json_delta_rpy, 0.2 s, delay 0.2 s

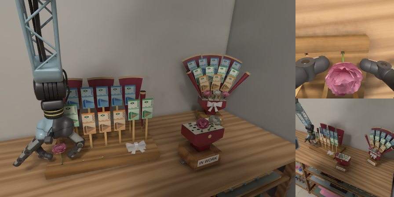R 783 269 71, 4 4 -100, 29 96 5, 49, tips 0 -37 160, 30 125 157, 0 35 162, -30 125 157. Base. Camera 188 232 490, 82 -47 -33, -49 -87 3

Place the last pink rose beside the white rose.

{"arm": {"grip": 0.27, "thumb": {"thumb_x": 0.0, "thumb_y": 0.9, "thumb_z": -0.1}, "middle": {"middle_x": 0.0, "middle_y": -2.8, "middle_z": 0.2}}}
